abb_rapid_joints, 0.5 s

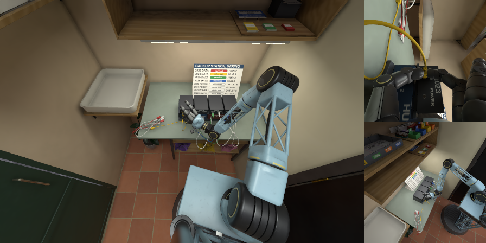R joints 7 71 22 122 -68 -76 -16, 577 386 105, 29 96 3, 1 -3 100, 3, tips 0 -15 157, 30 116 165, 0 12 159, -30 116 165. Torso joints 600. Base. Camera 7 223 899, 53 16 -83, 28 -96 0
MoveAbsJ [6.6,70.5,21.9,121.5,-68.2,-75.7,-15.8], vmax, fine, tool0;
g_MoveTo 3.4;
Set_thumb [0.0,-15.0,156.6];
Set_index [30.3,116.0,164.5];
Set_middle [0.0,11.8,159.0];
Set_ring [-30.3,115.9,164.6];
Set_torso [600.2];
Set_base [0.0,0.0,0.0];

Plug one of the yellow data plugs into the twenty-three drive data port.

MoveAbsJ [6.4,70.6,22.0,120.4,-68.0,-75.3,-14.9], vmax, fine, tool0;
g_MoveTo 0.0;
Set_thumb [0.0,2.3,146.0];
Set_index [30.3,115.6,164.8];
Set_middle [0.0,-16.4,139.9];
Set_ring [-30.3,115.5,164.9];
Set_base [-0.1,0.0,0.0];
